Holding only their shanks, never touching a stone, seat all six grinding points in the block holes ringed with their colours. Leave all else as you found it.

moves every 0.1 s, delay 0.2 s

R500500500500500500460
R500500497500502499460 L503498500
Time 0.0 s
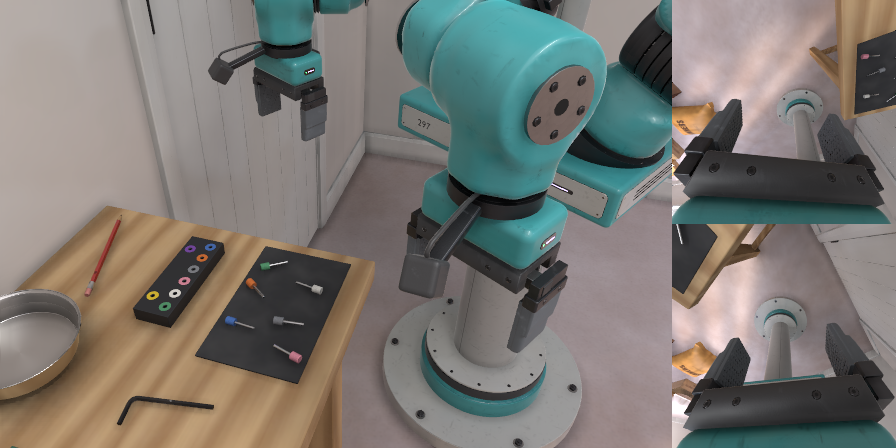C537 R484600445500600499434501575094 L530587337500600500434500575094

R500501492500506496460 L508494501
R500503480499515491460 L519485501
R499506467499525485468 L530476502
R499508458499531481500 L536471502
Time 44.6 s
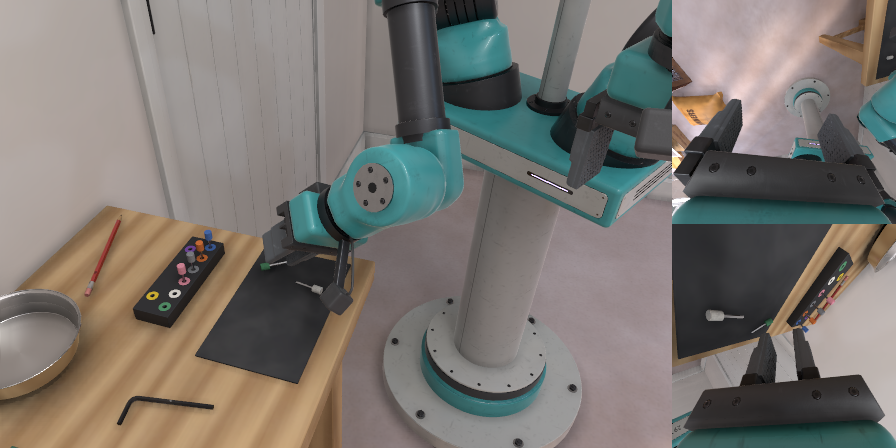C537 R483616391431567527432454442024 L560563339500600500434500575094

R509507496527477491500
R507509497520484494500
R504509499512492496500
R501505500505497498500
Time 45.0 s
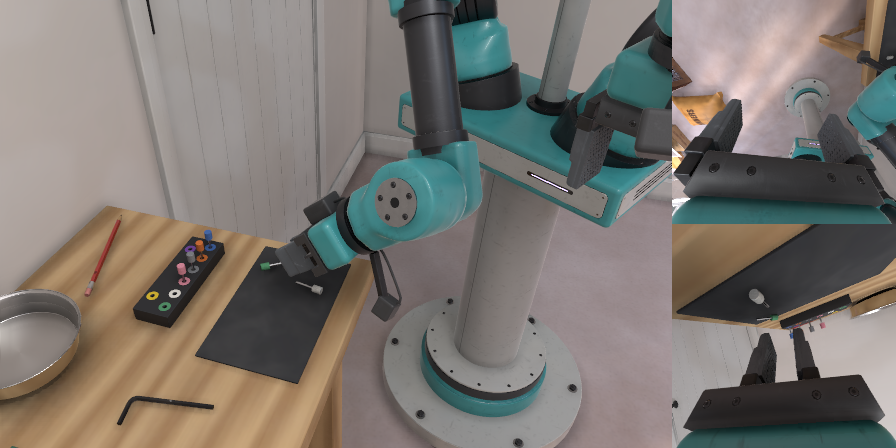C537 R487618389430565530455493411024 L560563339500600500434500575094

hold
hold
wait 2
R500506501500502500500
R500513503500503500500
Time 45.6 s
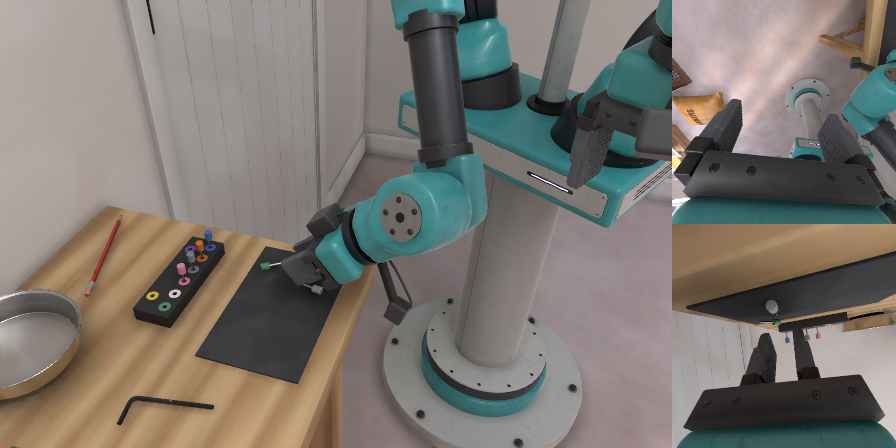C537 R488620389430565531459500409024 L560563339500600500434500575094

R500515503500503500500
R500512502500502500500
R501509501
R501507501500501500500
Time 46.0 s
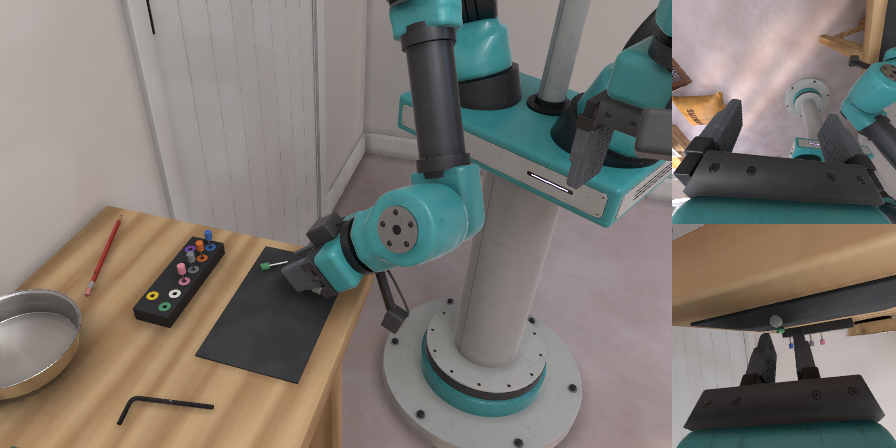C537 R488625390432565534455500411024 L560563339500600500434500575094

R500504500
hold
hold
R500499500
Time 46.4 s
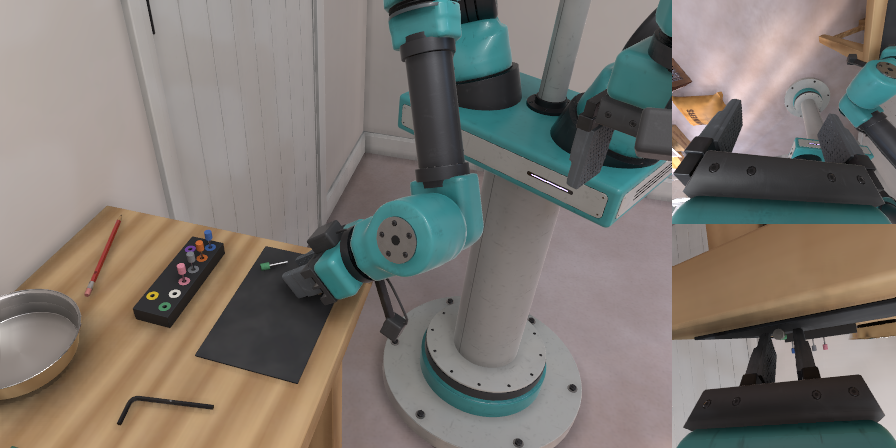C537 R488627390432564535454500411025 L560563339500600500434500575094

R500496500
hold
hold
hold
R500500500500500500476
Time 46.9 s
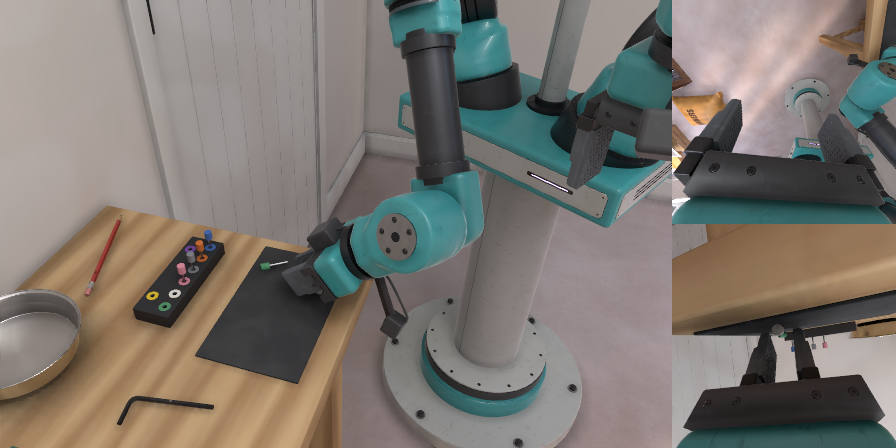C537 R488626390432565535454500411024 L560563339500600500433500575094

hold
hold
hold
hold
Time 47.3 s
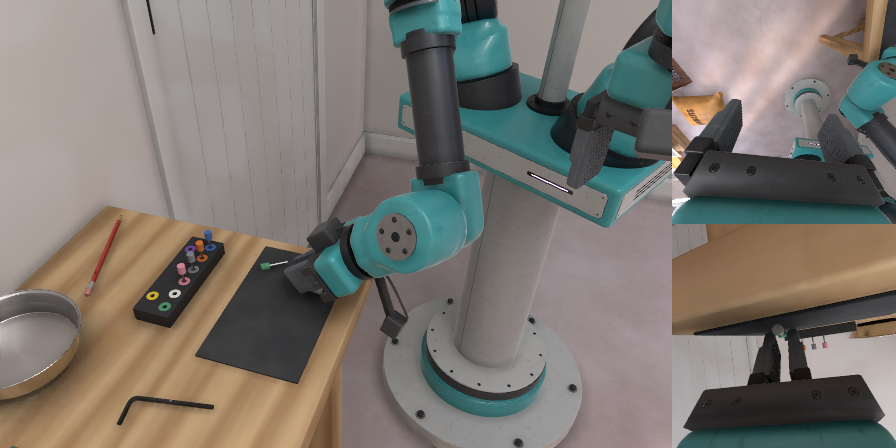C537 R488626390432565535454500411005 L560563339500600500434500575094

hold
R499497500499501501500
R498493500498502501500
R495488501492508503500
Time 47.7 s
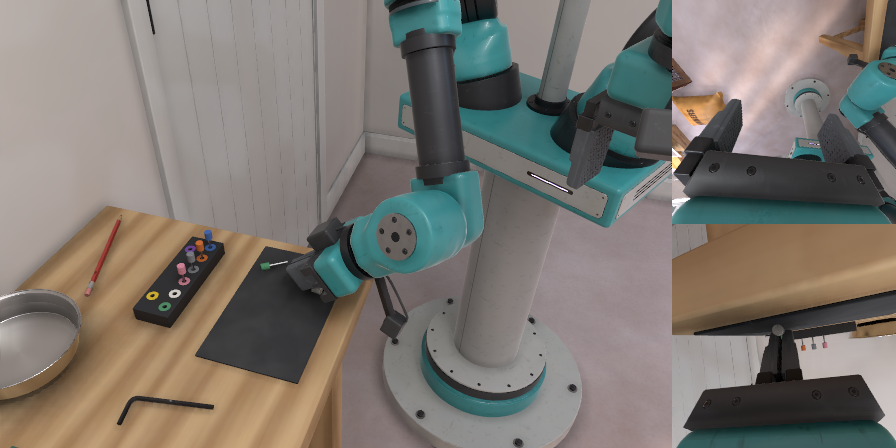C537 R488625390432564535454499411002 L560563339500600500434500575094

R490484501483518507500
R486484502477525509500
R485488502475527510500
R486491501475527510500
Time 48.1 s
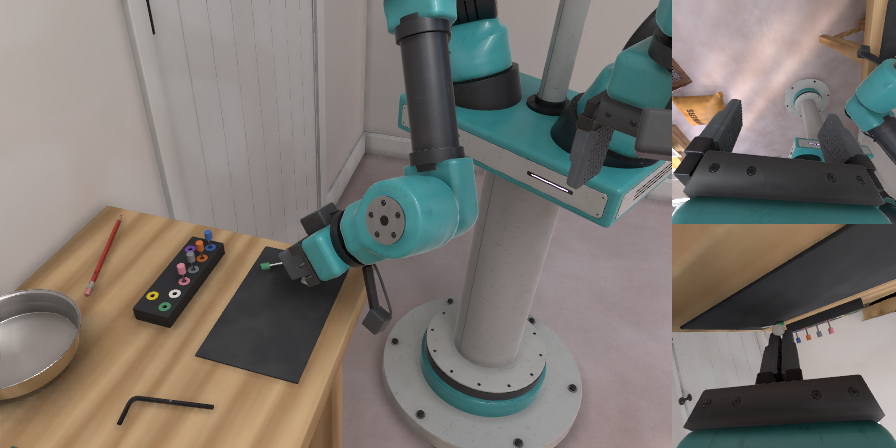C537 R484619391434566536436476427002 L560563339500600500434500575094

R486492500475527510500
R486494500475526510500
R486496499475527511500
R487497498475527510500
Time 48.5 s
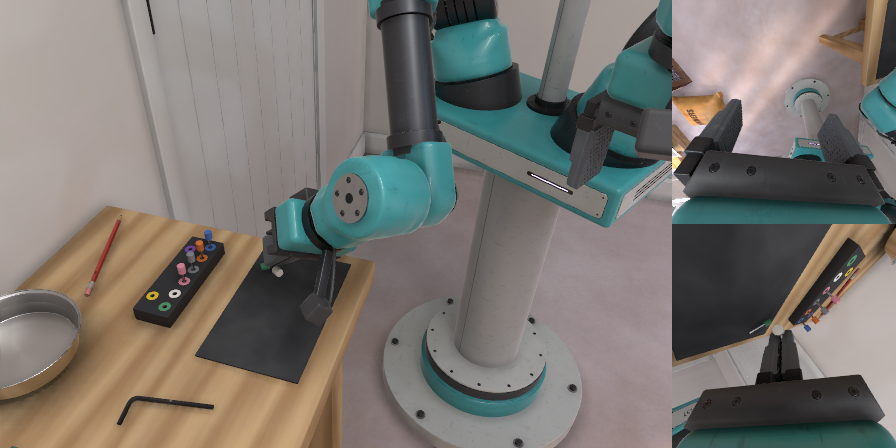C537 R478616391439570537421445473002 L560563339500600500434500575094

R486498497475527510500
R486498496475526510500
R486499495474527510500
R485499495474527510500
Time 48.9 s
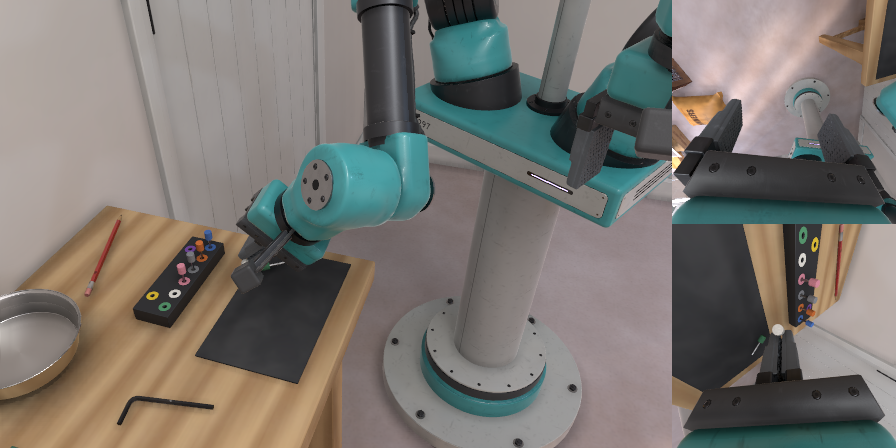C537 R472615390442574534431433527002 L560563339500600500434500575094

R485499494475527510500
R485499493475527510500
R484500492475527511500
R483500492474527511500
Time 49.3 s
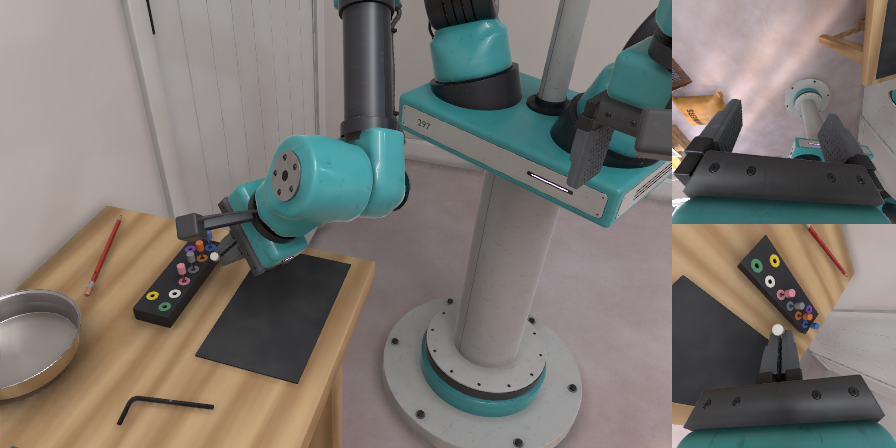C537 R465615387443577529463444574002 L560563339500600500434500575094

R483500491474526510500
R482500491475526510500
R481501491475527510500
R484502493479522509500
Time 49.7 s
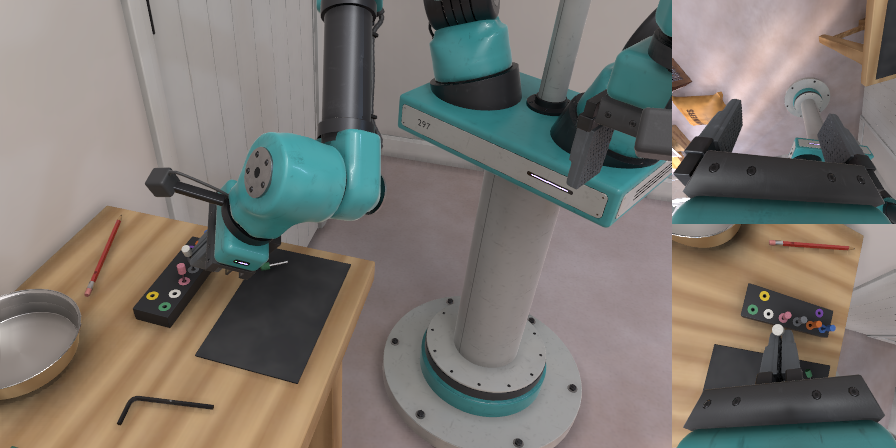C537 R458614384441577524505474597002 L560563339500600500434500575094

R488503495485515506500
R493503497491509504500
hold
hold
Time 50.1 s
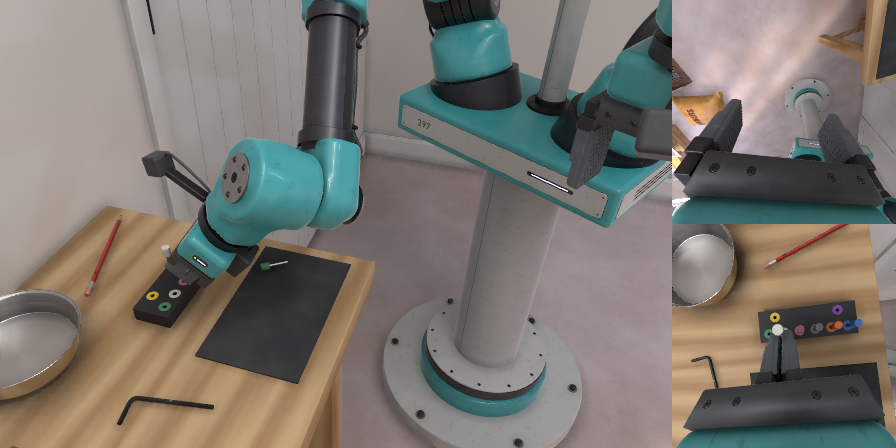C537 R452616381439577521531499595002 L560563339500600500434500575094

hold
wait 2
R500508500500500500507
R500517500
R500519500
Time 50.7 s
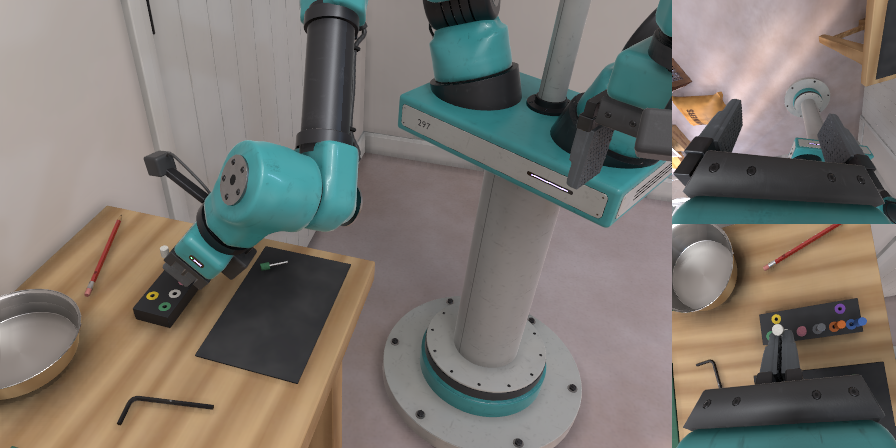C537 R452616381439576521532500595002 L560563339500600500434500575094

R500516500
R501512500
R501509500
R500505500
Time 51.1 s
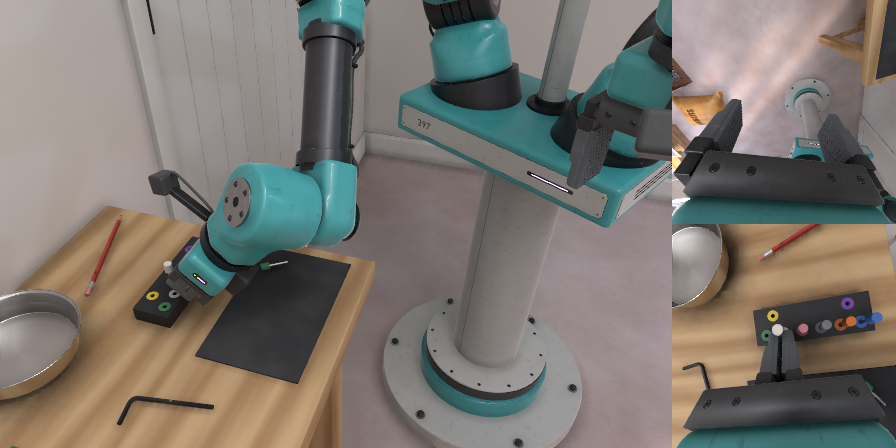C537 R452623381439576521532500595003 L560563339500600500434500575094

R500504500
R500502500
hold
hold
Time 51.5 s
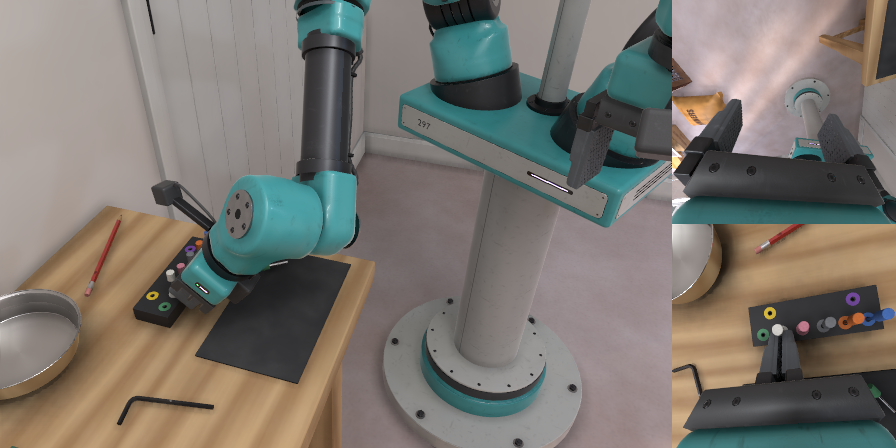C537 R452626381439576521532500595003 L560563339500600500434500575094

R500500499500500499509
hold
R500500500499501500509
R500500500499501500509
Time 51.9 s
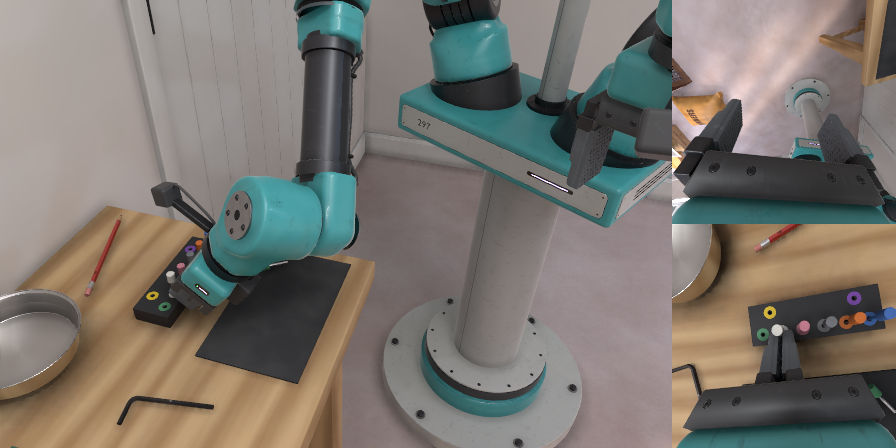C537 R452626381439577521532499595003 L560563339500600500434500575094

R500501500500500500500
R500502500500500500509
R500503500
R500504500
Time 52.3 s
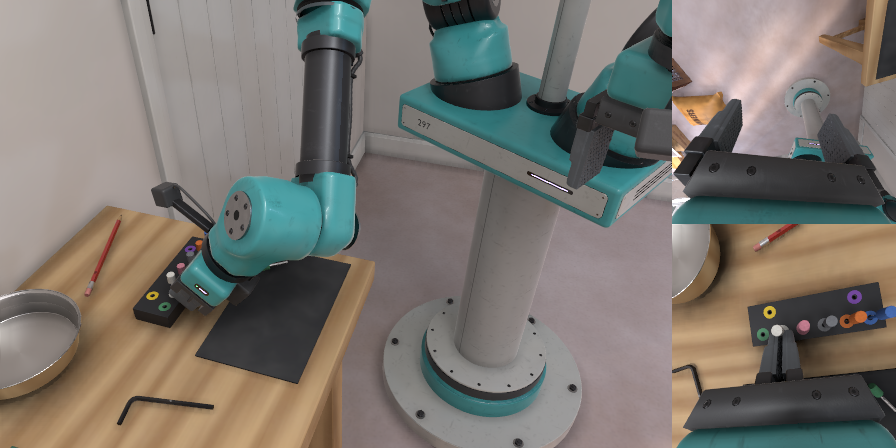C537 R452626381440577521532500595003 L560563339500600500434500575094

R501505500
R503506499
R504506499500499499509
R505506499
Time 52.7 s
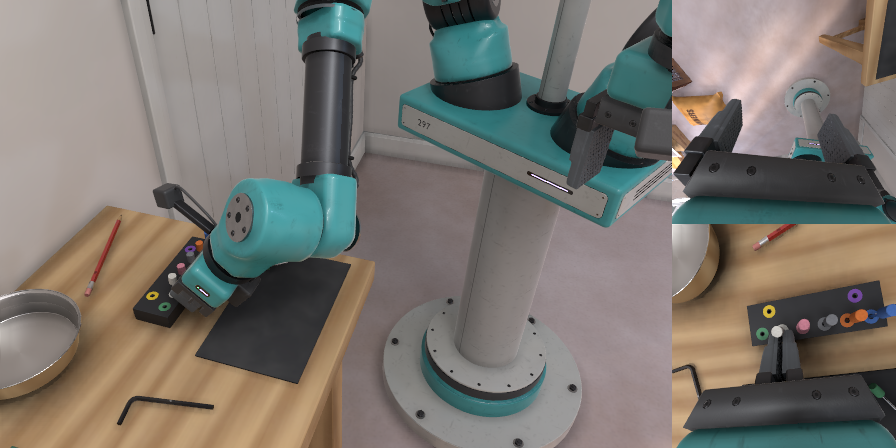C537 R453627381439577521533501595003 L560563339500600500434500575094

R503504499500500500497
hold
hold
hold
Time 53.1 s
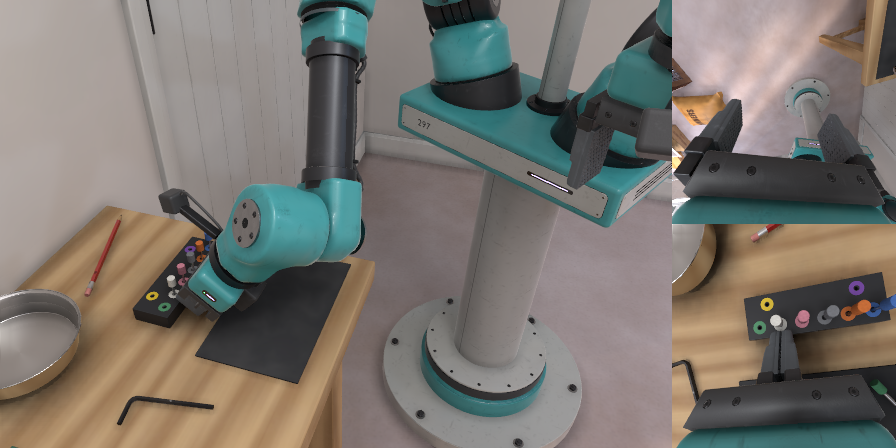C537 R454628380439577520532500595000 L560563339500600500434500575094

hold
hold
R500500500
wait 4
R504497500500499498524
R511493501500498495500
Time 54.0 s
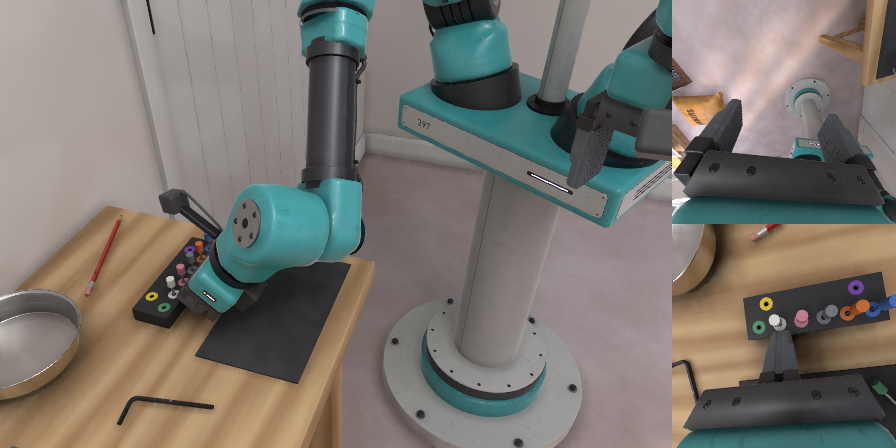C537 R454628380439577520532500595000 L560563339500600500434500575094

R523489507500493483500
R533486515500488470500
R535486520500485464500
R532490521500485463500
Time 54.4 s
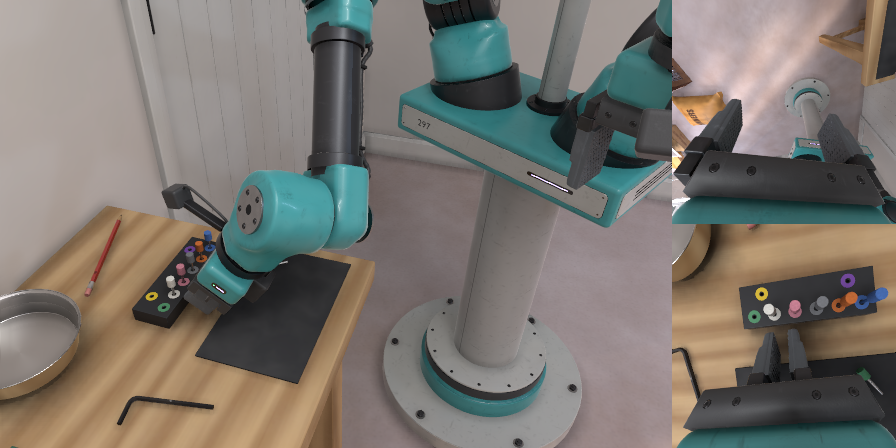C537 R463624384458590515521494598024 L560563339500600500434500575094

R529494522500485462500
R528495523500485461500
R526498523501485461500
R525501522500484461500
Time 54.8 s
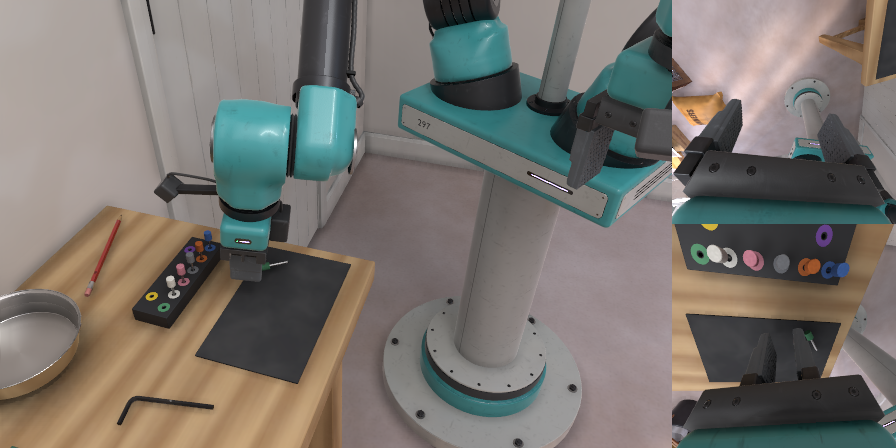C537 R475621391501600509497491600024 L560563339500600500434500575094

R518504516500488470500
R510506510500493482500
R504504504500497492500
hold
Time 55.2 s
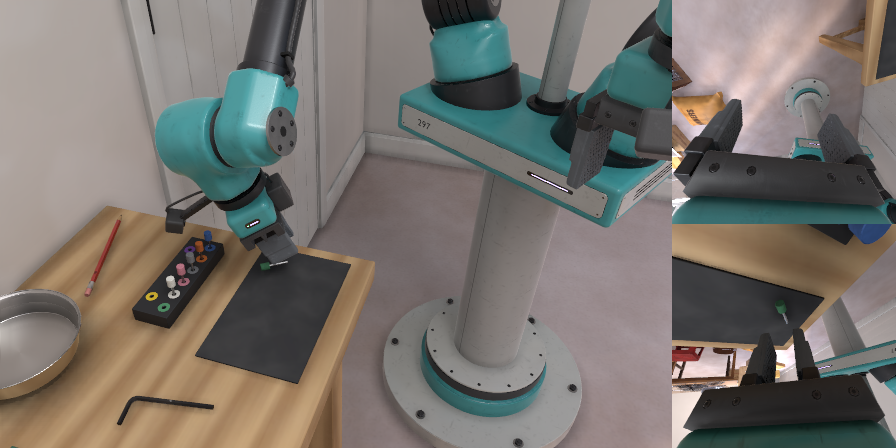C537 R484622399544589513474499597024 L560563339500600500434500575094

hold
hold
hold
R500505501501499500500
R500510502501498500500
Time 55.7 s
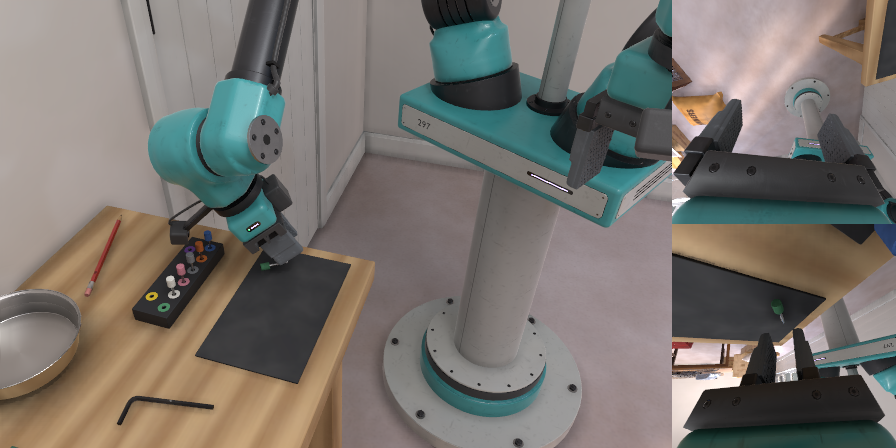C537 R485622400548587513473500596024 L560563339500600500433500575094

R500512502500498500500
R500510502500498500500
R500508501
R500506500
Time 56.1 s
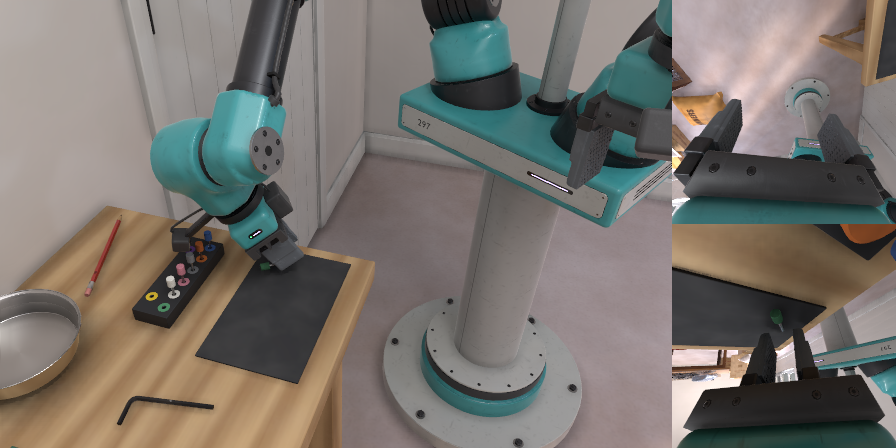C537 R485626400548587515471500596024 L560563339500600500434500575094

hold
hold
R501502500
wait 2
R501502500500500500476
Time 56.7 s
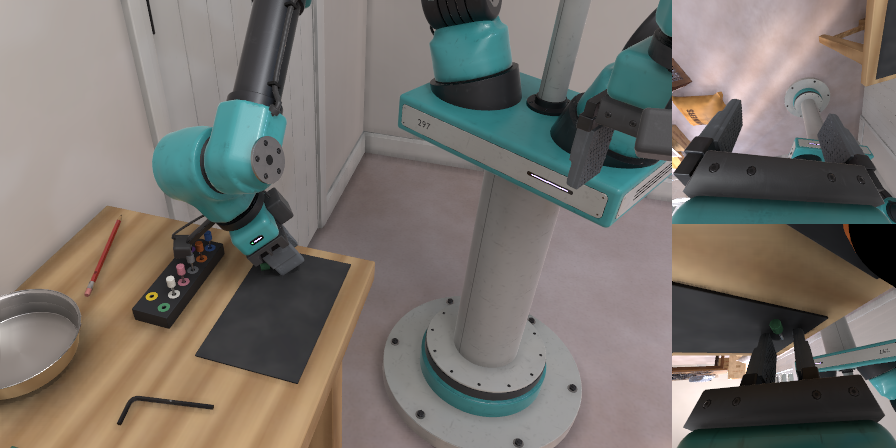C537 R485628400548587515470500595024 L560563339500600500434500575094

hold
hold
R500502501
hold
hold
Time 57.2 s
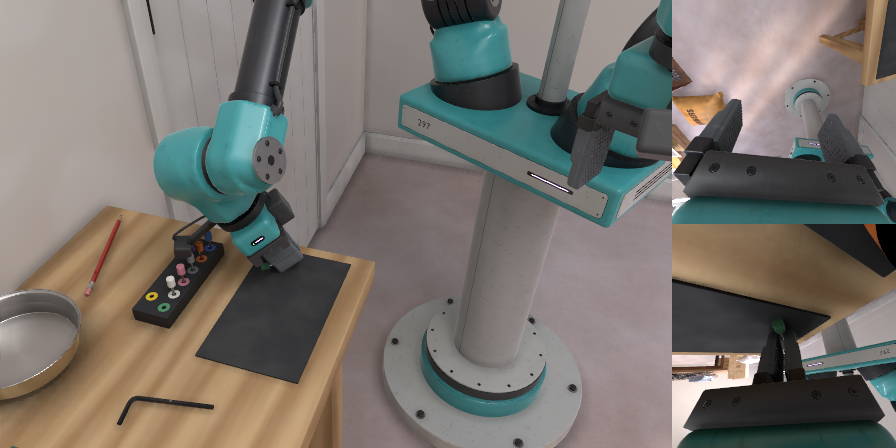C537 R485628400547587515470500595003 L560563339500600500433500575094

R500500501
R500497501
R504494499500497500500
R512492495500492500500
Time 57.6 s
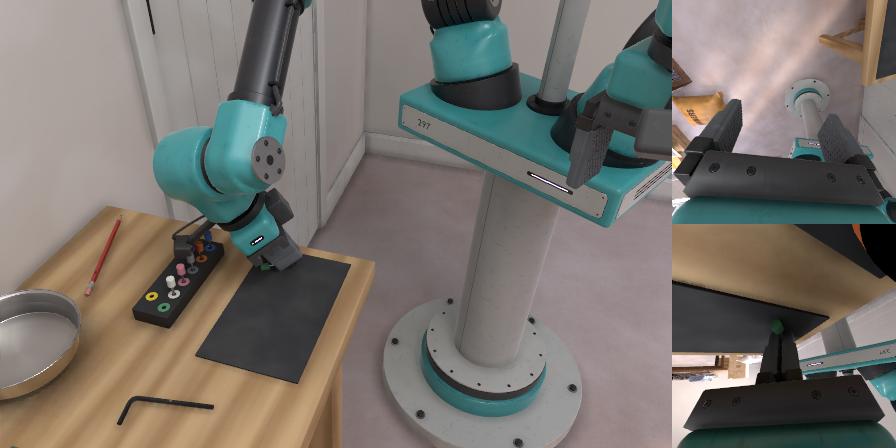C537 R485628400548587515470500595002 L560563339500600500434500575094

R516496493500489500500
R517503493500489500500
R512507495500492500500
R506506497
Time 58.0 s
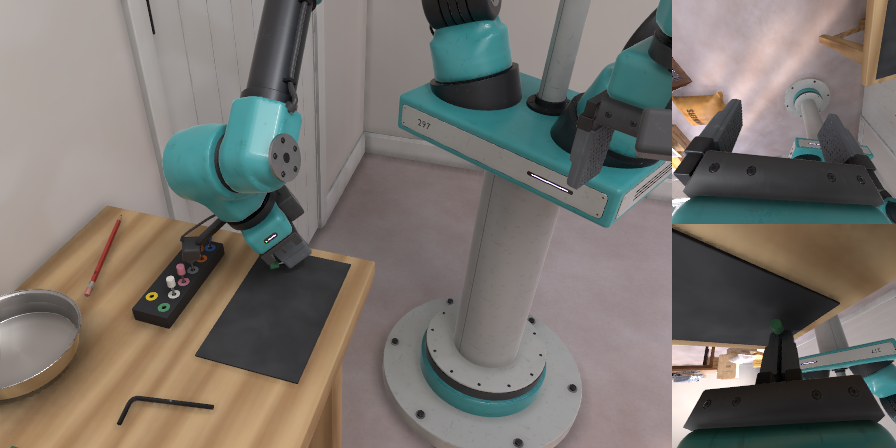C537 R491626398545587522457500590002 L560563339500600500433500575094

R501503499
R500502500
hold
hold
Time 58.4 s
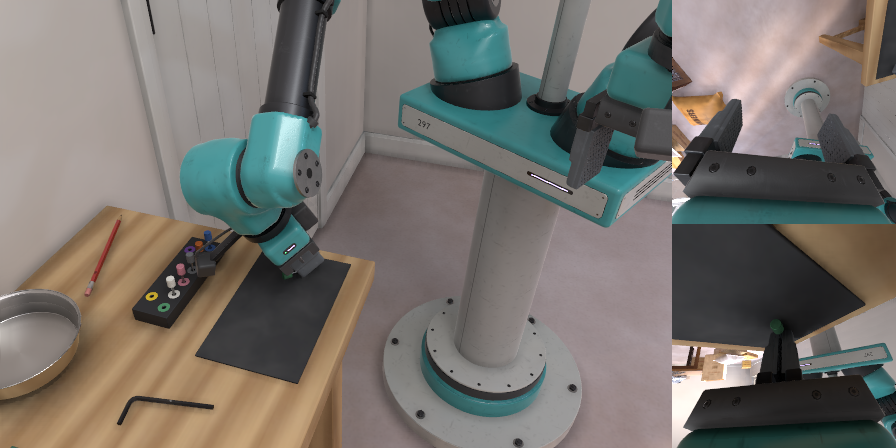C537 R492628397544587523454500589002 L560563339500600500434500575094

R500501500500500500522
hold
hold
hold
L500500500
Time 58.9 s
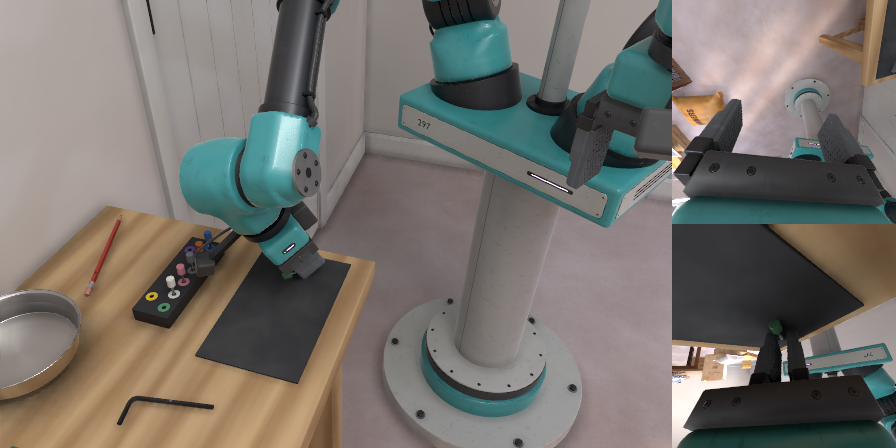C537 R492628398544587523454500589021 L560563339500600500434500575094

hold
R501499500501500498500
R500495500503500494500
R498492499506500489500
